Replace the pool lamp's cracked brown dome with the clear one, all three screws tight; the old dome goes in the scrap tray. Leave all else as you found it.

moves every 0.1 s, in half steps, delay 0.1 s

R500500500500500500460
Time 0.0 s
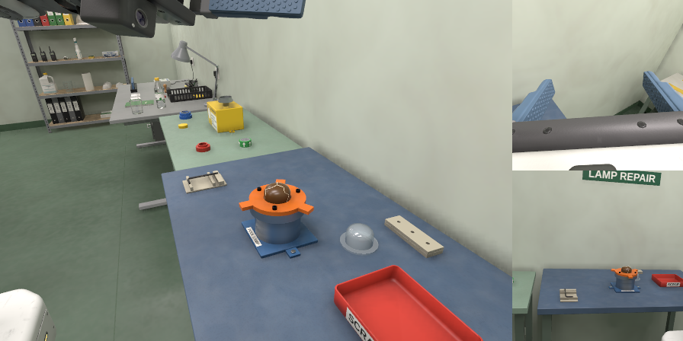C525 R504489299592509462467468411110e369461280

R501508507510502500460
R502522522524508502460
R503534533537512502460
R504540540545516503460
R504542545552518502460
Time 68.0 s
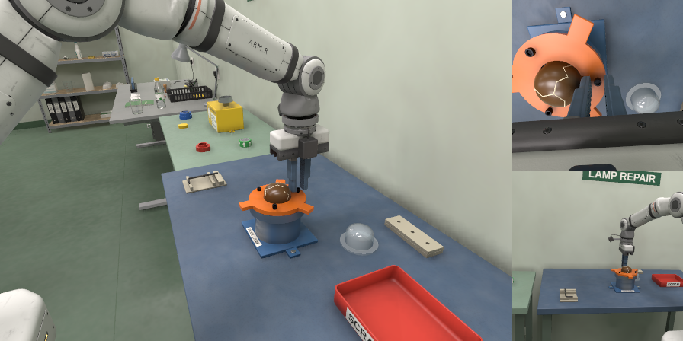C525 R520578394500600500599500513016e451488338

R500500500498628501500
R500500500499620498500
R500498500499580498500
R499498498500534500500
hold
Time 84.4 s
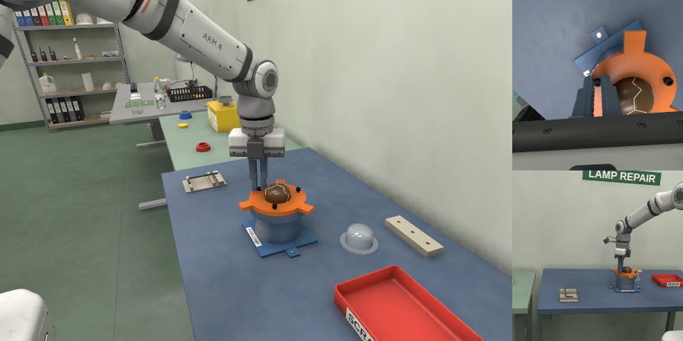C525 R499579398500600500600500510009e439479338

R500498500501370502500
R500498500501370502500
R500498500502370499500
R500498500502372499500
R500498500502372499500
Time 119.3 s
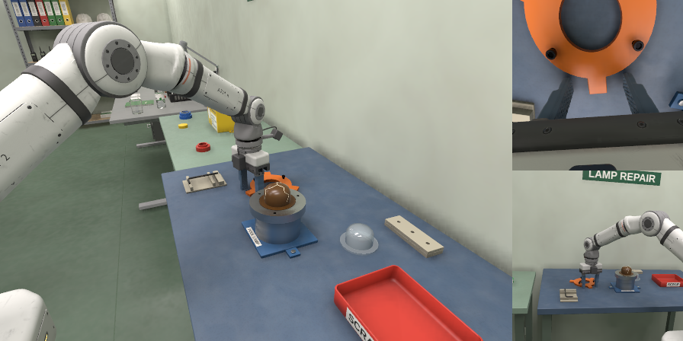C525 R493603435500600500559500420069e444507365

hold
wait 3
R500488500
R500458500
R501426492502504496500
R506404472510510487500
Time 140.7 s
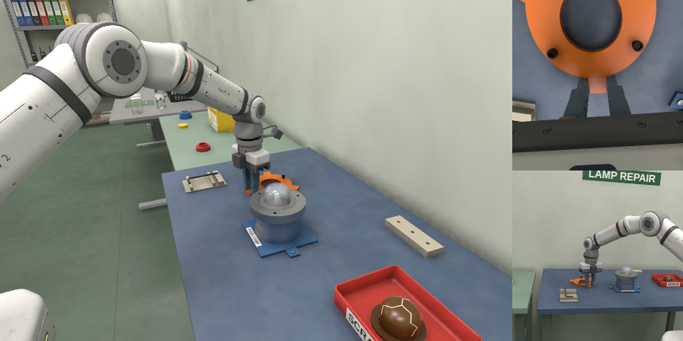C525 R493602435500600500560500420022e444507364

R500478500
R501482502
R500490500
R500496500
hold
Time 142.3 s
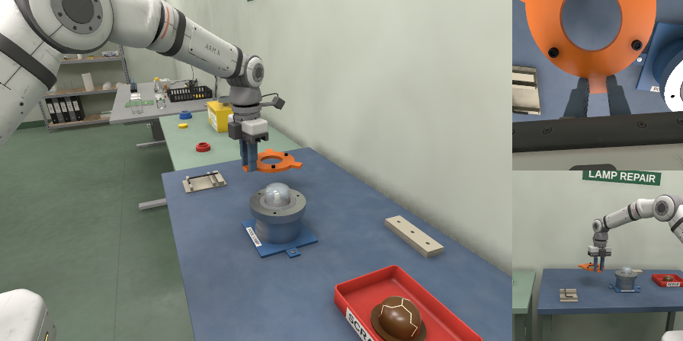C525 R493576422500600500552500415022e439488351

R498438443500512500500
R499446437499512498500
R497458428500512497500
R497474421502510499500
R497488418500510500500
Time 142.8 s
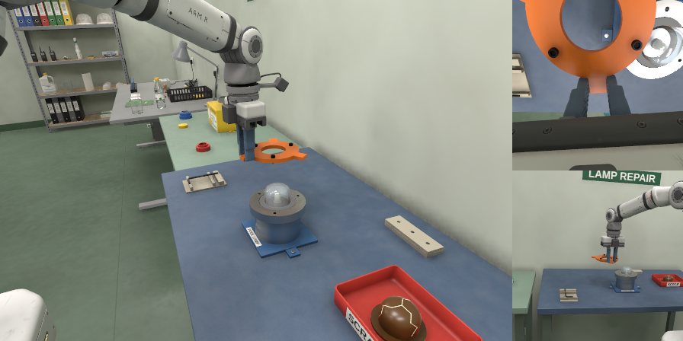C525 R492564405500600500543500410022e434476338

R497496418500512500500
R497502418499512498500
R496514424499510498500
R499528437499508498500
R499538463
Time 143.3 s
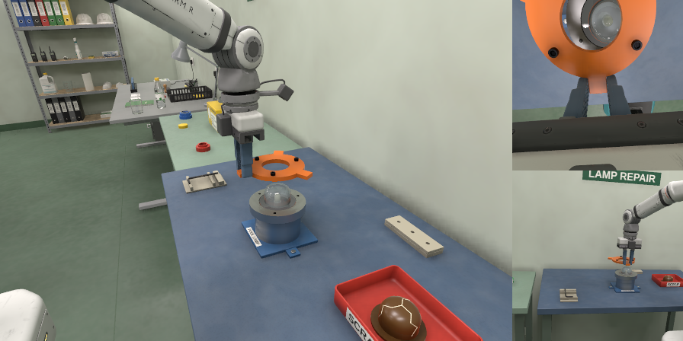C525 R492567386500600500534500406022e430470327

R499540486
R499534498
R501526502502500499500
R500512500
hold
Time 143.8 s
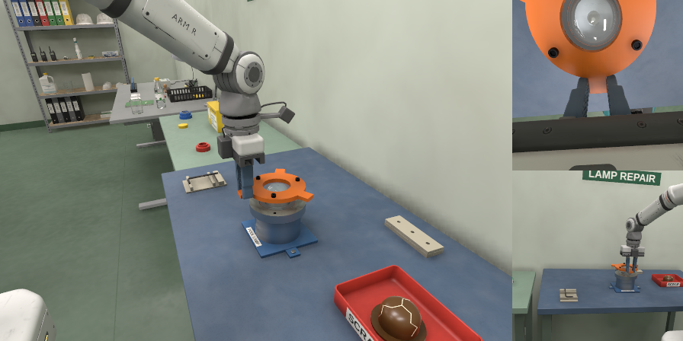C525 R492575384500600500534500406022e432471328

hold
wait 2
R502506499
R503512498
R503516498
R502512499
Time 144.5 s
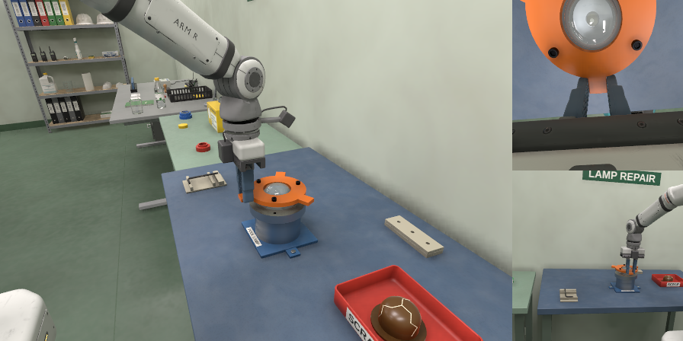C525 R492577384500600500534500406022e433472329

R500512500
R500510500
R500510500
R499508498
R499508498
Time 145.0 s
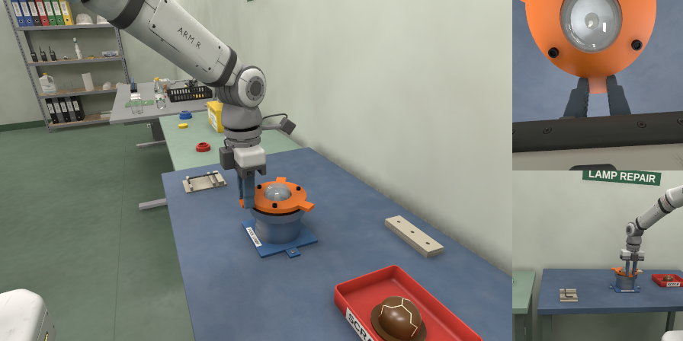C525 R492580384500600500534500406022e434472330

R500506500
R500506500
R500506500
R499506498
hold
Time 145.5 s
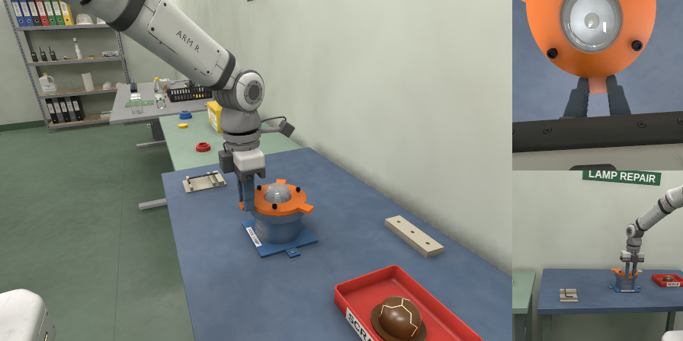C525 R492581384501600501534501406022e434472330

hold
R500498500500500500500
hold
hold
hold
R500500500500500500510
R500500500500500500509
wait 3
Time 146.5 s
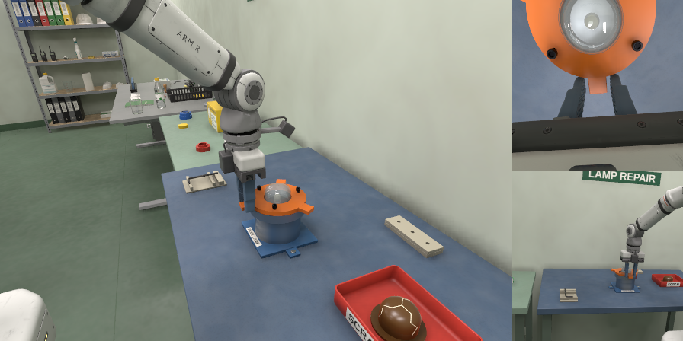C525 R492581384501600501534500406031e434472330

hold
R499492498
R496474498498500501500
R499454496498498501500
R515440493498494501500
R536442487500492500500
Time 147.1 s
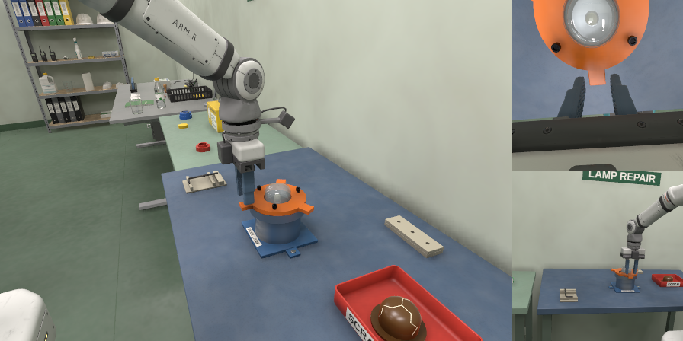C525 R493574383500600500536500407031e432471327

R555464480500492500500
R560488473500492500500
R554500475
R538500483500496500500
R517500492
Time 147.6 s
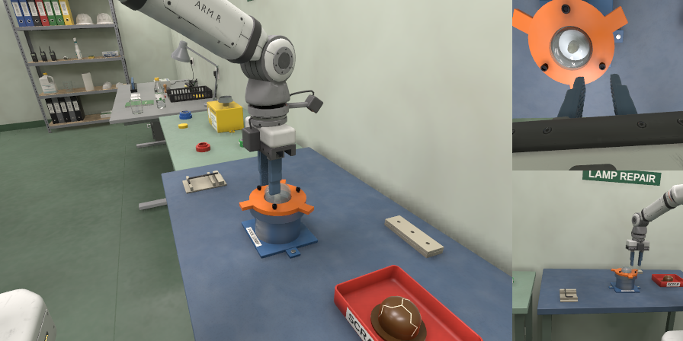C525 R506569378500600500541500409031e437473326

R506500498
hold
hold
R500500500500500500485
hold
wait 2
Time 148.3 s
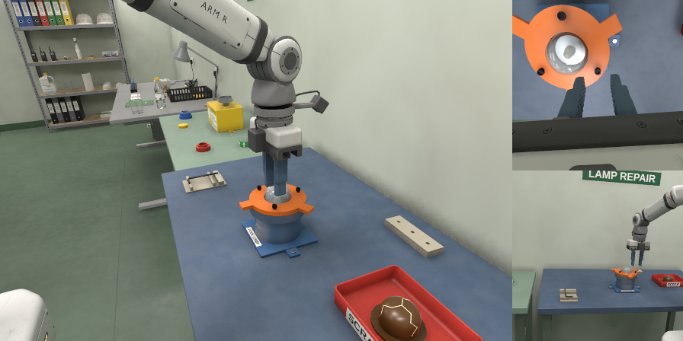C525 R506569378500600500541500409024e438473326

hold
hold
R497508500
R497528500
R497544500
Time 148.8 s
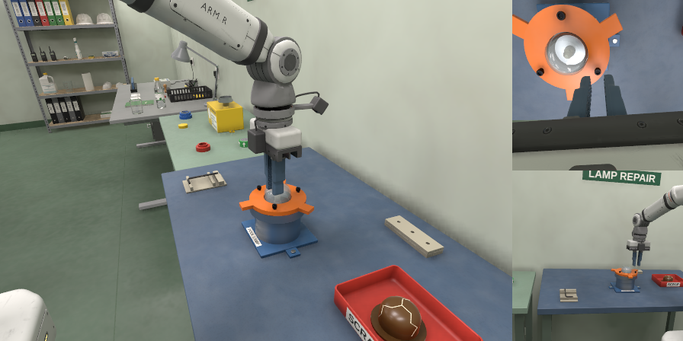C525 R506571378500600500541500409016e438473326

R500544500
R500532500
hold
R500504500
hold
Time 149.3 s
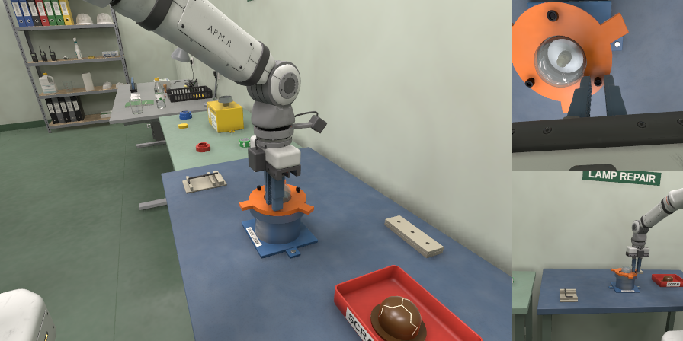C525 R506578378500600500541500409016e440475328

hold
R502498499500500500485
R502498499500508500500
R502498499500550500500
R500500500500596500500
R500500500499624498500
R500500500499628498500
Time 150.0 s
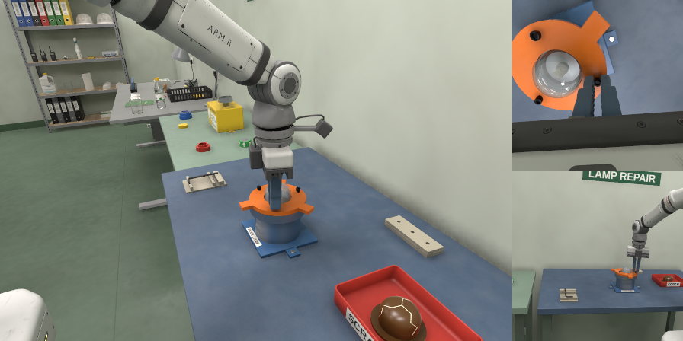C525 R506578378500600500488500401008e440475328

R500500500498628501500
R500500500498628501500
R500500500498630501500
R500500500499630498500
R500500500499630498500
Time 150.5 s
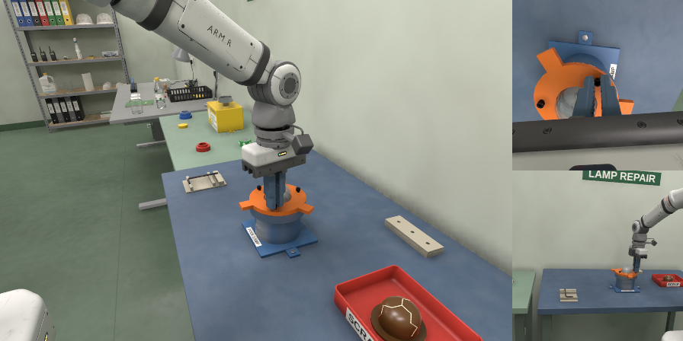C525 R506578378500600500405500468008e440475328

R500500500498628501500
R500500500498628501500
R500500500500628500500
R500500500499630498500
R500500500500630500500
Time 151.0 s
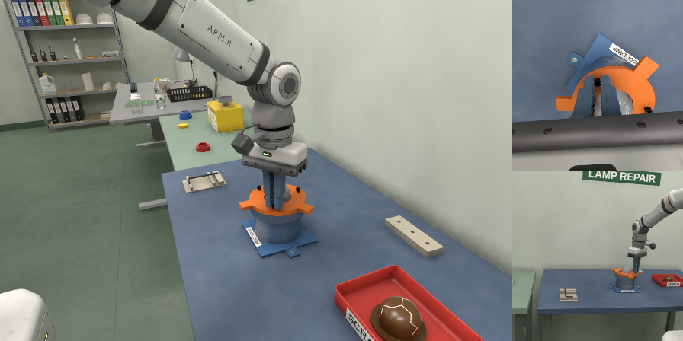C525 R506578378500600500430500571008e440475328

R500500500500630500500
R500500500500628500500
R502500499498628501500
R502500499498628501500
R502500499497630500500
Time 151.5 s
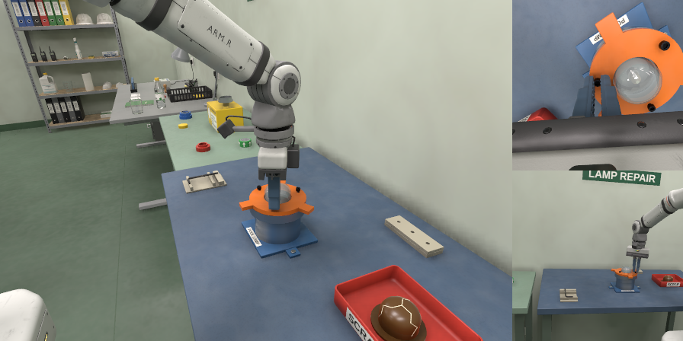C525 R506578378500600500534500594008e440475328

R502500499499630498500
R502500499499628498500
R502500499499628498500
R502500499497630500500
R502500499497630500500
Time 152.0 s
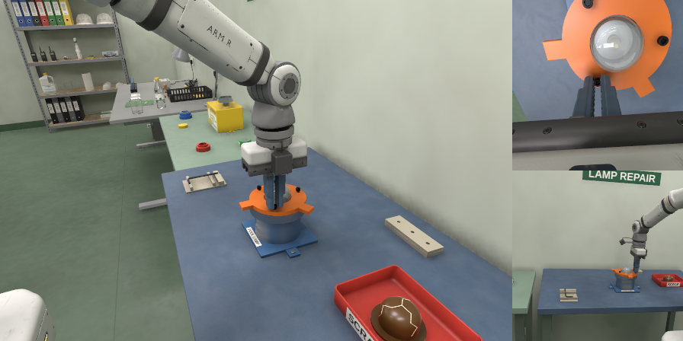C525 R506578378500600500599500510008e440475328

R502500499500628500500
R502500499499620498500
R500500500499580498500
hold
R500500500500506500500
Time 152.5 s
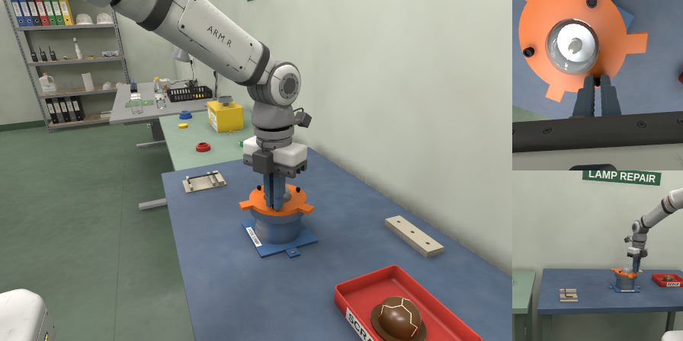C525 R506578378500600500577500436008e440475328

hold
hold
R500500500500500500510
R500500500500500500507
hold
hold
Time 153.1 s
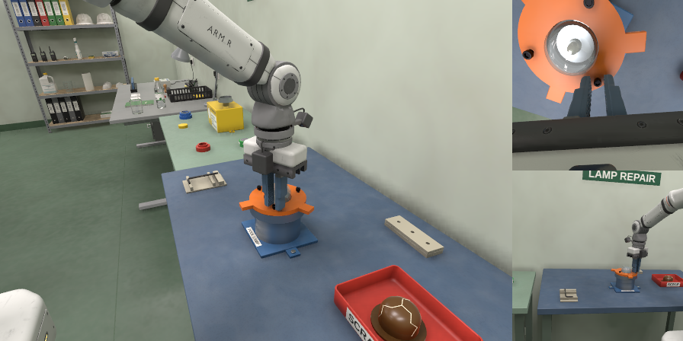C525 R506578378500600500576500436018e440475328

R500500500500472500500
R500500500500424500500
R500498500500388500500
R500498500501374502500
R500498500501372502500
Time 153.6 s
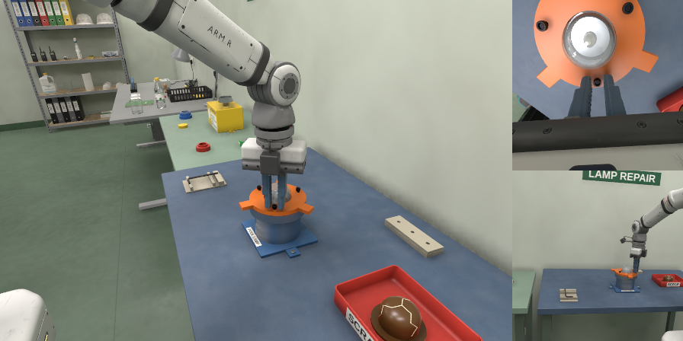C525 R506578378500600500600500496015e440475328

R499500498503370500500
R499500498502370499500
R500500500502372499500
R500500500500372500500
R500500500500372500500
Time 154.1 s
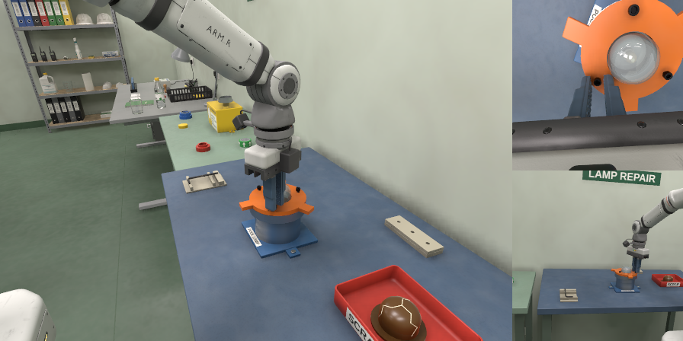C525 R506578378500600500547500588015e440475328

R500500500500370500500
R500500500501370502500
R500500500501372502500
R500498500500372500500
R500498500502370499500
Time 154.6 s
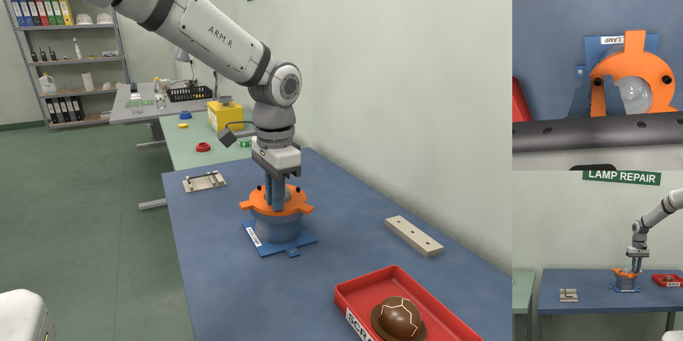C525 R506578378500600500441500581015e440475328

R500500500500370500500
R499500498500372500500
R500500500500372500500
R500498500503372500500
R500500500501370502500
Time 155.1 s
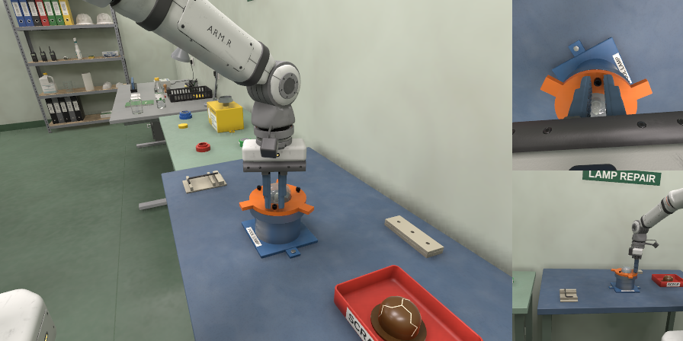C525 R506578378500600500402500482015e440475328

R500500500500370500500
R500500500502370499500
R500500500502372499500
R499500498500372500500
R498500501500372500500
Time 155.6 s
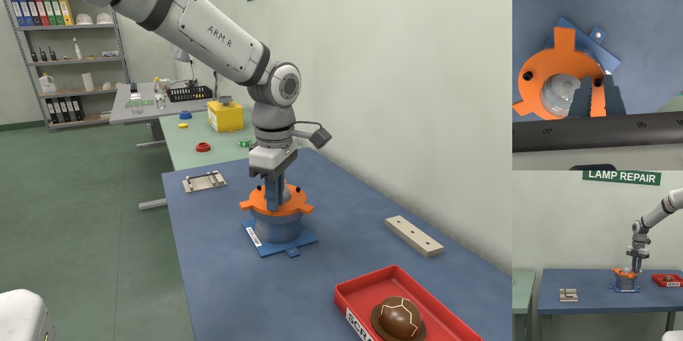C525 R506578378500600500473500404015e440475328

R500498500501372502500
R500498500501398502500
R500500500500444500500
R500500500
hold
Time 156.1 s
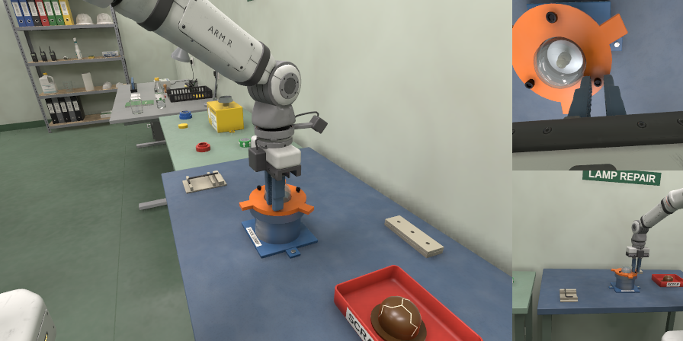C525 R506578378500600499541499409015e440475328

hold
hold
R500500500500500500485
hold
hold
hold
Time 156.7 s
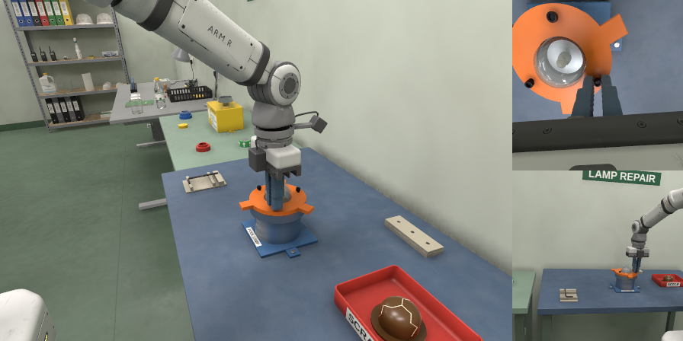C525 R506578378500600500541500409009e440475328

R500500500500510500500
R500500500500550500500
R500500500500596500500
R500500500500622500500
R500500500500628500500
